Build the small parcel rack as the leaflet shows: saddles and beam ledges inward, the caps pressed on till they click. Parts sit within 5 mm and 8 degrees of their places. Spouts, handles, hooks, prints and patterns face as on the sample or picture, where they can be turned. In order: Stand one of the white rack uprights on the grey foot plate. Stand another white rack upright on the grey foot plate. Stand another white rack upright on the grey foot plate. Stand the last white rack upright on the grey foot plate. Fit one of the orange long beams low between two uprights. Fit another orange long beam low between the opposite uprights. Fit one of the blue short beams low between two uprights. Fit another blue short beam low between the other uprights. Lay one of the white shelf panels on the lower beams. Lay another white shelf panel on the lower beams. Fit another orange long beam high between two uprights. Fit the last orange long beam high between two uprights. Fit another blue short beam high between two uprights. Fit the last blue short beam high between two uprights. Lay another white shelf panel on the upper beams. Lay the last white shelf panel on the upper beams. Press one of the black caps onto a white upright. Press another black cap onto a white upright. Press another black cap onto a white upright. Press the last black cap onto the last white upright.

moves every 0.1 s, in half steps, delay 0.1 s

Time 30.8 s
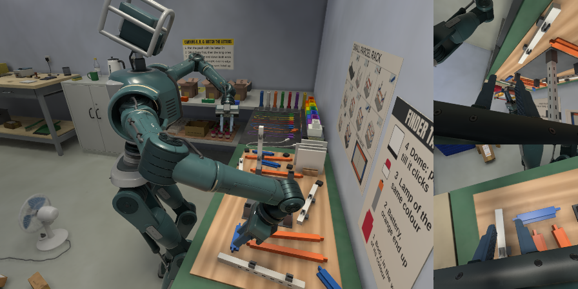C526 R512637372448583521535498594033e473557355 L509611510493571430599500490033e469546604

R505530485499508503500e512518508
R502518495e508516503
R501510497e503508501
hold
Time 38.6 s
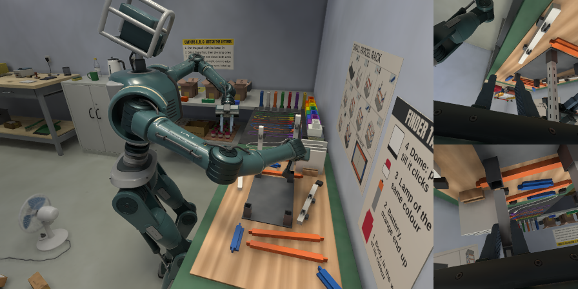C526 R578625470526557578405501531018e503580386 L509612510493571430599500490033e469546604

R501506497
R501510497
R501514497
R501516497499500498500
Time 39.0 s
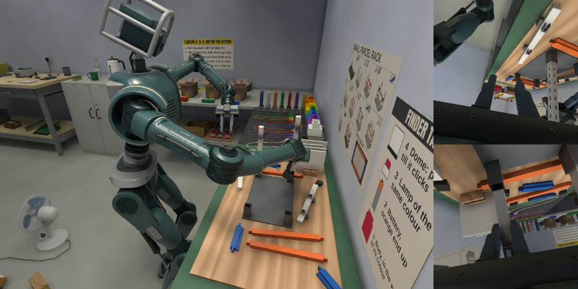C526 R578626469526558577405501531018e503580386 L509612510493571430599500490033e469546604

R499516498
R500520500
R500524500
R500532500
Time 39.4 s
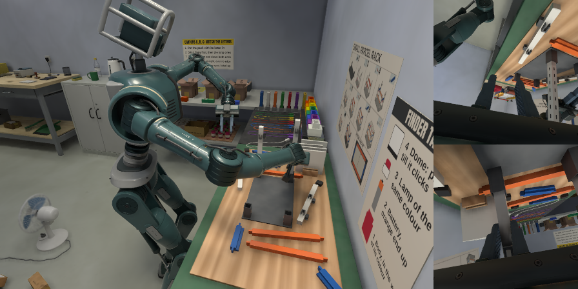C526 R578631469526558577405502531018e503583387 L509612510493571430599500490033e469546604

R500534500
R500532500
R500524500
R500516500
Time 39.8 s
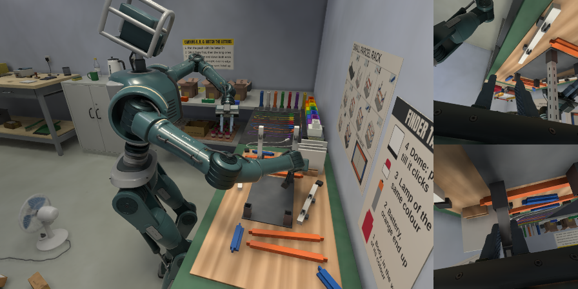C526 R578638469526558577405502531018e503587389 L509612510493571430599500490033e469546604

R500508500
R500502500
hold
hold
R500500500500500500515
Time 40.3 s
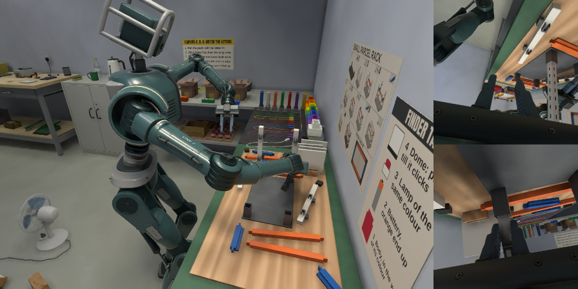C526 R578640469526558577405502531018e502588390 L509612510493571430599500490033e469546604

hold
hold
hold
hold
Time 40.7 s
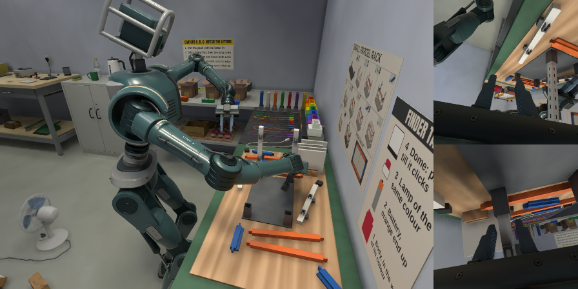C526 R578640469526558577405502531033e503588390 L509612510493571430599500490033e469546604

hold
hold
R497496493
R496490486
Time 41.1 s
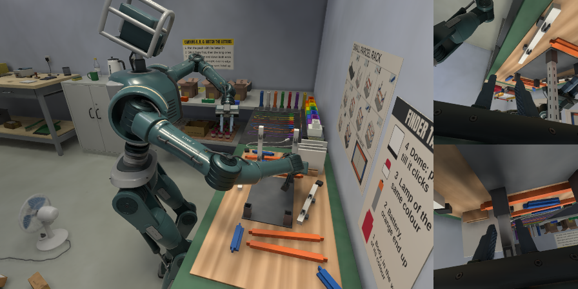C526 R578640469526558577405502531033e502588389 L509612510493571430599500490033e469546604

R496482474
R495478463
R508484451500506500500
R526494448501514502500
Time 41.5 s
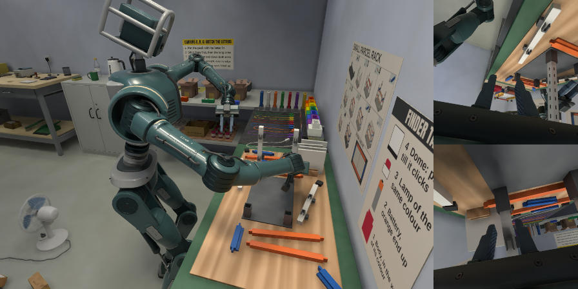C526 R577636464526558577405502531033e501586385 L509612510493571430599500490033e469546604

R546508444501522502500
R561520442500526500500
R560524447498526501500
R550522460500522500500
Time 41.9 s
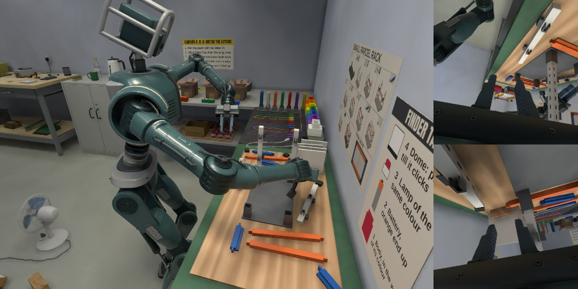C526 R588638449539558571412501547033e500587384 L509612510493571430599500490033e469546604

R530520474500514500500
R514520486
R507512495500502500500
R502508499
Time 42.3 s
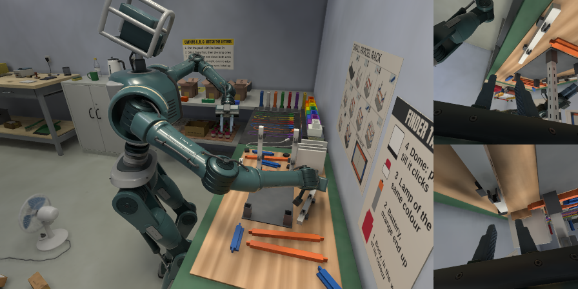C526 R593643444545558568416501554033e501589387 L509612510493571430599500490033e469546604

hold
hold
hold
R500504500
R501512502
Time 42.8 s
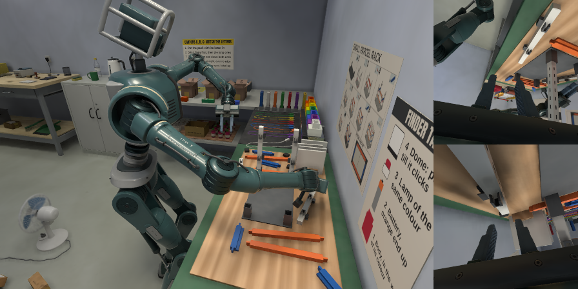C526 R593643444545558568416501555033e501589387 L509612510493571430599500490033e469546604

R501522502
R501530502
R500534500
R500534500
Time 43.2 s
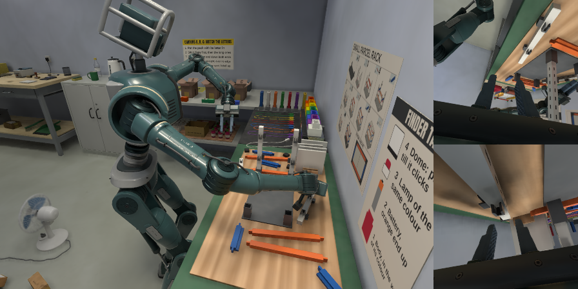C526 R594648445545558568416501555033e501592390 L509612510493571430599500490033e469546604

R501528502
R500520500
R500512500
hold
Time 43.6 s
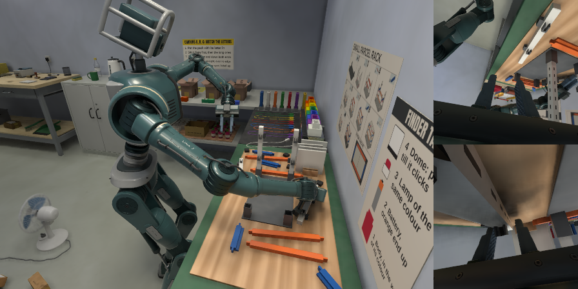C526 R594654445545558568416501555033e501595393 L509612510493571430599500490033e469546604

R500502500
R500500500500500500467
hold
hold
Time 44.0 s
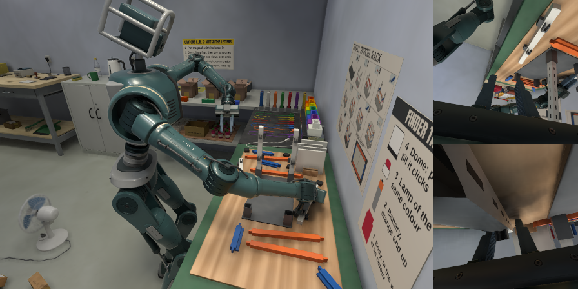C526 R594654445545558568416501555026e501595393 L509612510493571430599500490033e469546604

hold
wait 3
R500498500
R500494500
R502484499
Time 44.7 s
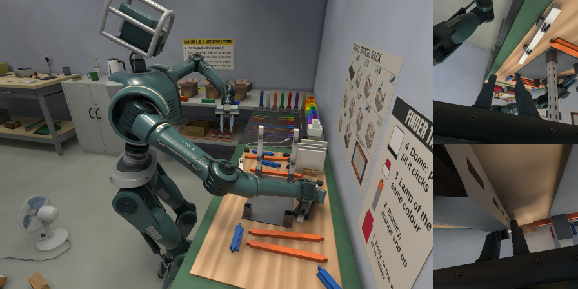C526 R593654445545558568416501555018e501595393 L509612510493571430599500490033e469546604

R502474499e504478488
R500468500
R498466501
R497476499
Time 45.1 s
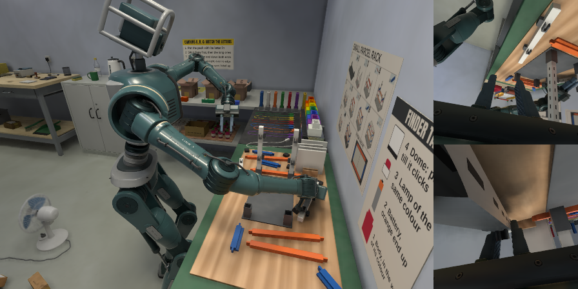C526 R594649445545558568416501555018e501592391 L509611510493571430599500490033e469546604

R500482500
R500492500
hold
hold
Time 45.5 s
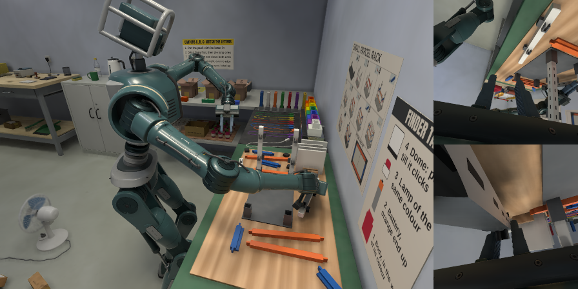C526 R594646445545558568416501555018e501590389 L509612510493571430599500490033e469546604

R498498496495496498500 L506510493
R495496493490492496500 L512522486
R491492489482486494500 L524540475
R488490486477480492500 L535556464
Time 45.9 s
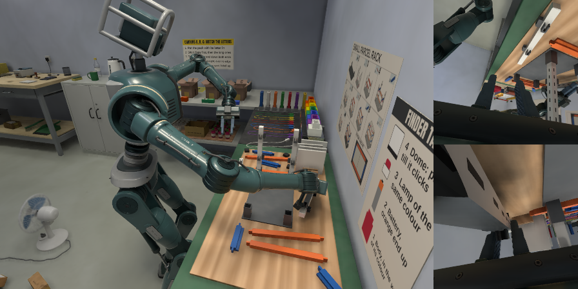C526 R593645444543561567414506551018e501587387 L511615508492571430599500489033e475548601

R486490482472476490500 L540568455
R484490483472476490500 L542572455
R484488483472476490500 L540570455
R484490483472476490500 L538564460
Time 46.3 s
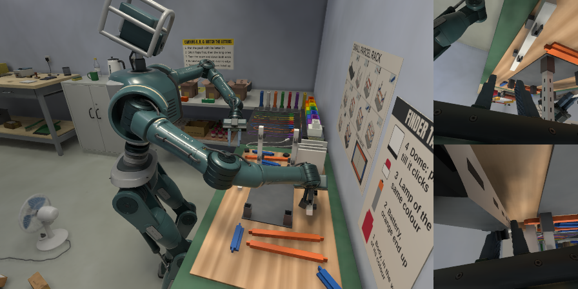C526 R590643441538570561408519535018e502583385 L518628499492571430599500489033e485555593

R483488481472476490500 L529546471
R483490481472476490500 L516528482e520514474
R485488480471474488500 L508512492
R483490479472474490500 L502504499
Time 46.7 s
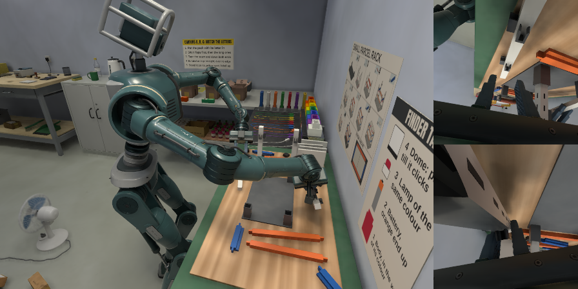C526 R587641437533579552406531512018e502577382 L524638492492570429599500489033e492562585

R479486476472476490500
R471482471472478490500
R458474461472476490500
R445468451472476490500
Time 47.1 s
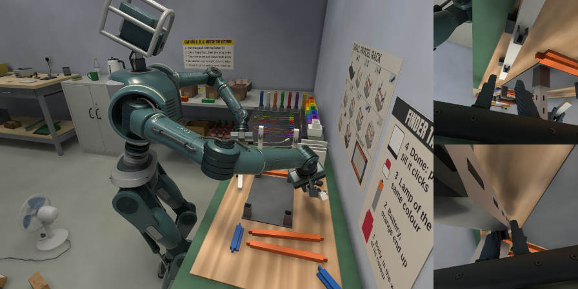C526 R582638431530587540408538487018e500571378 L525639492492571430599500489033e492562585

R436462444470476491500
R433460443470476491500
R437462446472476490500
R443468450472476490500
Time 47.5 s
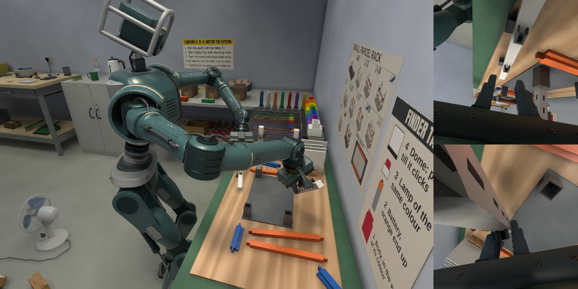C526 R566629419531592524417539459018e488562364 L525639492492571429599500489033e492562585

R460476462470476491500
R477486477470476491500
R490494487470476491500
R495496489472476490500
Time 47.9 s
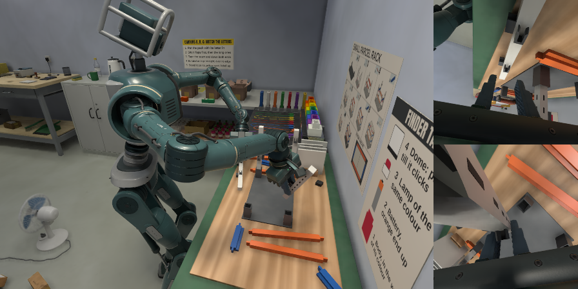C526 R559625412534593512428534440018e483560360 L525639492492571430599500489033e492562585

R496496491472476490500
R496496491472476490500
R499494492474476489500e503492501
R499494492471478488500e501488502
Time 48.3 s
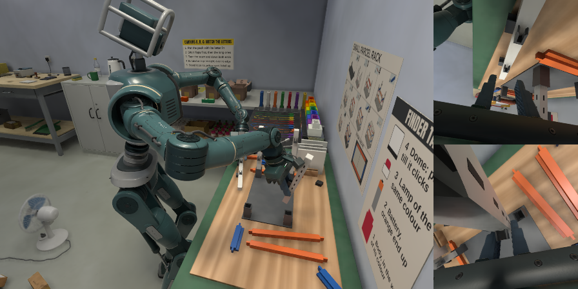C526 R558624410541591497445522419018e483559361 L525639492492571430599500489033e492562585

R499496492471476488500
R499496492472476490500
R499496492475480491500
R498500496478482490500
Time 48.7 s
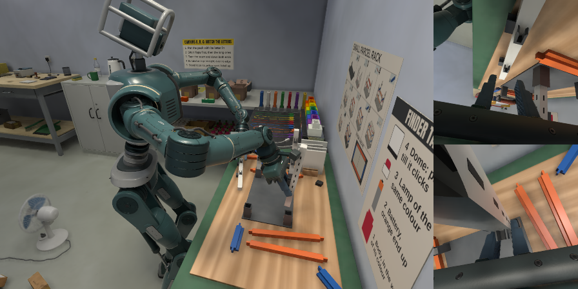C526 R558624408549586486462507408018e484558361 L525639492492571430599500489033e492562585

R498508496484486494500
R498514496492492497500
R499512498497498499500
R500510500
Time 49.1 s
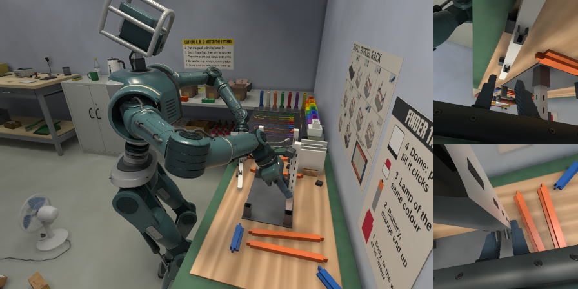C526 R557626407554582482470499405018e484559361 L525639492492571430599500489033e492562585

hold
hold
hold
R500502500
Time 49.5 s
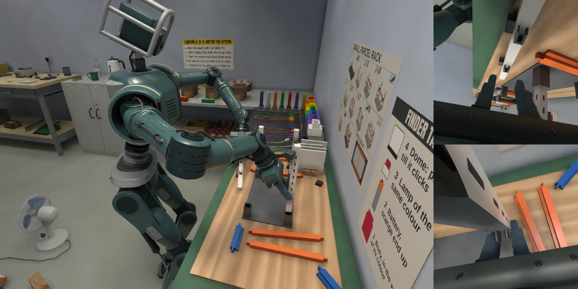C526 R557627407554582482470499405018e484559361 L525639492493571430599500489033e492562585

R500504500
R500510500
R500514500
R498514501502500499500
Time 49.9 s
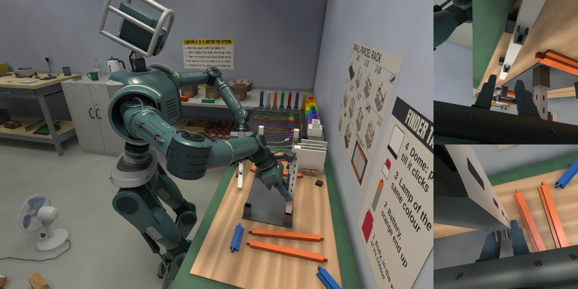C526 R558629407554582482470499405018e485560361 L525639492493571430599500489033e492562585

R498514501
R499520498
R500526500
R500530500
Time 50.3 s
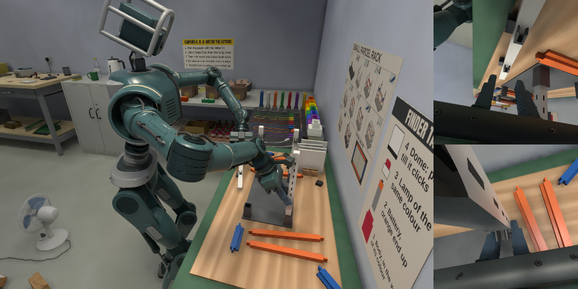C526 R557633407554582483470500405018e485561362 L525639492493571430599500489033e492562585

R500532500
R500530500
R498522501
R500512500
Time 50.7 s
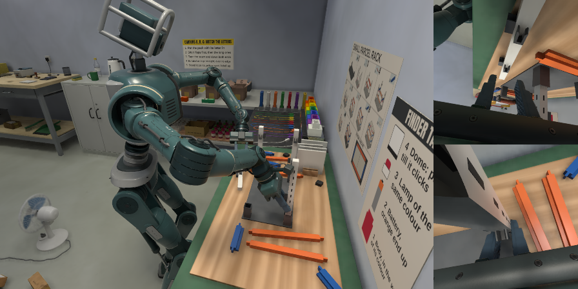C526 R557640407554582482470499405018e486564363 L525639492493571430599500489033e492562585

R500506500
hold
hold
hold
R500500500500500500515
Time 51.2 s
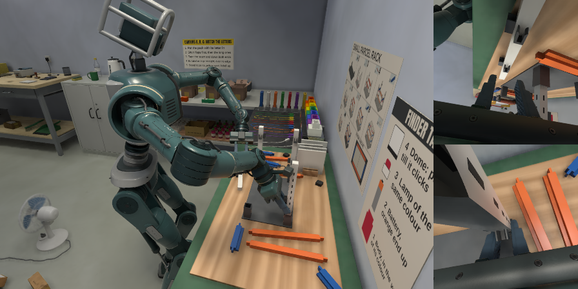C526 R557641407554582482470499405018e486565363 L525639492493571430599500489033e492562585

hold
hold
hold
hold
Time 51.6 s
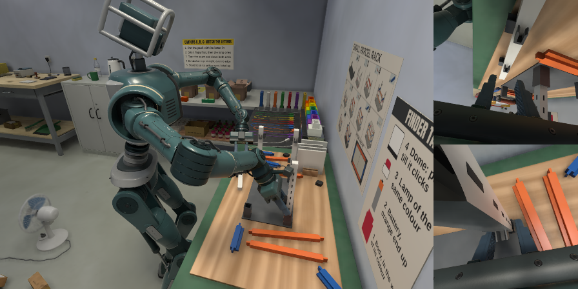C526 R558641407554582482470499405033e486565363 L525639492493571430599500489033e492562585

hold
hold
R494492502 L500502500
R486482504 L500506500
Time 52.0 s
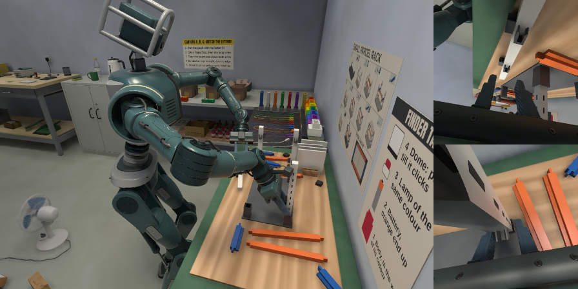C526 R557641407554582482470499405033e486564363 L525639492492571430599500489033e492562585

R478470505500504500500 L500512500500502500500
R470464506502506499508 L500514500
R464470502504514498500 L500512500
R459482495507526497500 L500508500
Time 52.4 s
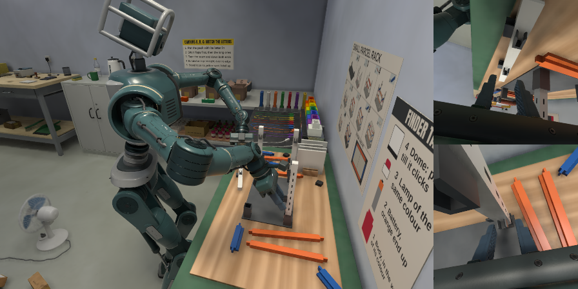C526 R553635408554582482468500405036e484563361 L525641492492571430599500489033e493564584

R458492493510532498500e491496493
R459498491512536497500e494496496 L500502500
R459500491512536497500
R458500492512536497500
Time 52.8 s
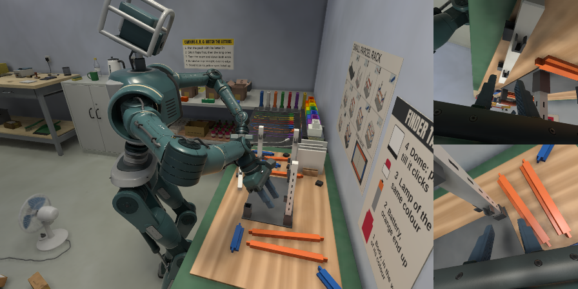C526 R544633407551582475447507415041e482562359 L525642492492571430599500489033e493564584

R459498491510536498500
R459500489510538498500
R465500489512538497500
R470500486512536497500
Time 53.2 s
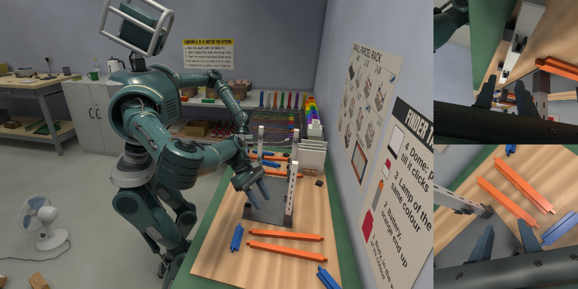C526 R535632405545584469426515434041e480563358 L525642492492571430599500489033e493565584

R482500482510536498500
R493500477510536498500
R497500473512538497500
R499498472511536495500
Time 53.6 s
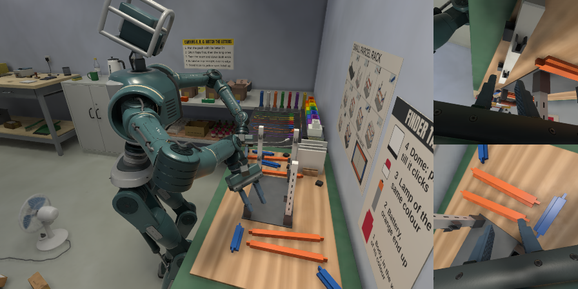C526 R530632401538585464412522458041e478564357 L525642492492571430599500489033e493565584

R502498473511536495500
R500500474512536497500
R502500473510536498500
R502500473510536498500
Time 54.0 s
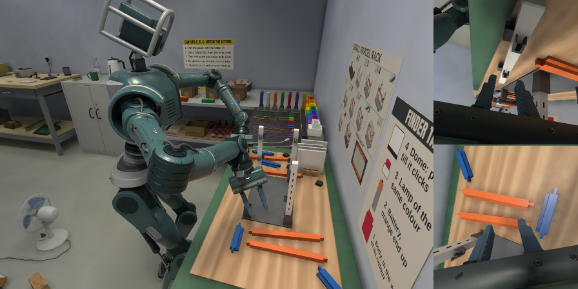C526 R530632394529588462404527491041e474564355 L525642492492571430599500489033e493565584

R502498473512536497500
R499498472511536495500
R499498472509536496500
R502500473510538498500
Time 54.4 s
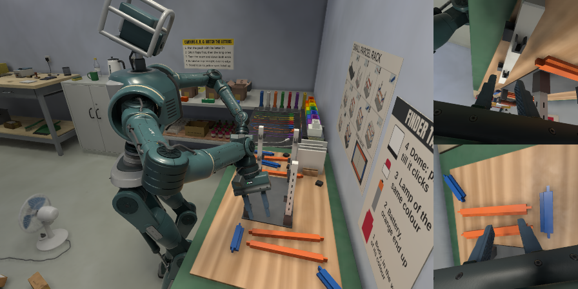C526 R530632389522590463406529516041e472564354 L525642492492571430599500489033e493565584

R500500474512536497500
R500498474511536495500
R500498474510536498500
R503500475512538497500e491492495
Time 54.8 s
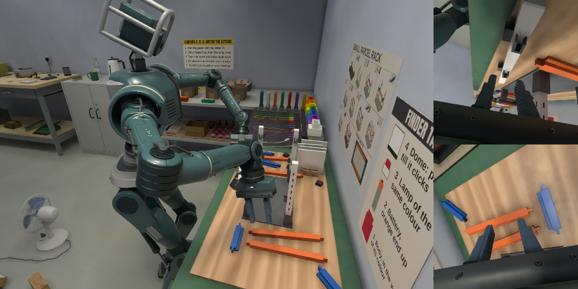C526 R530631383513593465417529547041e469563353 L525642492492571430599500489033e493565584

R510502478512538497500e500494500
R520502485511536495500e508498503
R534506494509534496500
R546508501510536498500
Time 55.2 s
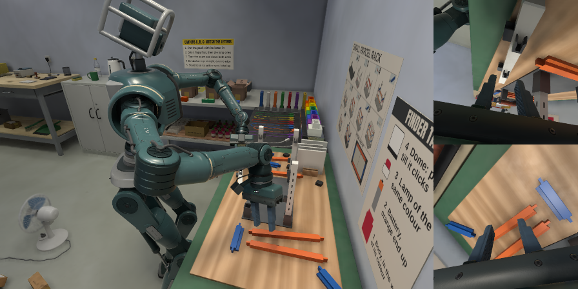C526 R532632379507595470432526569041e470562353 L525642492492571430599500489033e493565584

R550510505510536498500
R548508506509532496500
R536506504507524497500
R522504502506516498500
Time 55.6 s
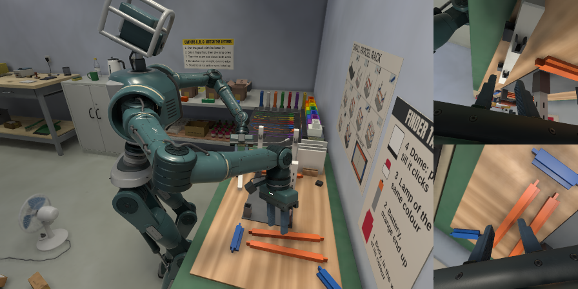C526 R543634379502597477455521587041e479564358 L525642492492571430599500489033e493565584

R511502500
hold
hold
hold
L500508500
